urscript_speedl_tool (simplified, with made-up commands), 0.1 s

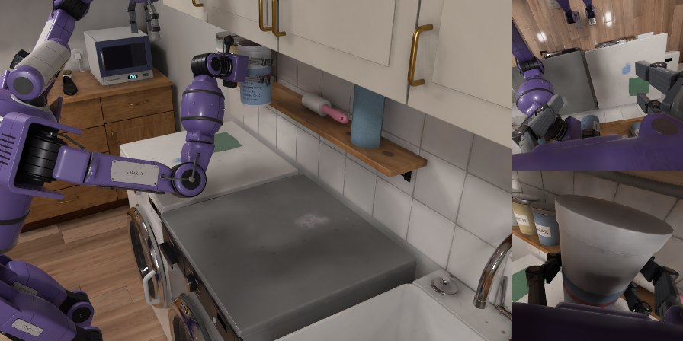R -4 448 1572, 59 26 76, 79 0 -61, 102. L -334 323 1515, 0 100 0, -47 0 88, 128. Camera 880, -1 47 88, 100 2 0

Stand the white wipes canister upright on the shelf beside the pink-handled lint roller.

right: speedl(in_tool([0.018, 0.059, 0.123, 0.00, 0.00, 0.00]), a=5)
right: rq_move(63)
left: speedl(in_tool([0.000, 0.000, 0.000, 0.00, 0.00, 0.00]), a=5)
left: rq_move(0)
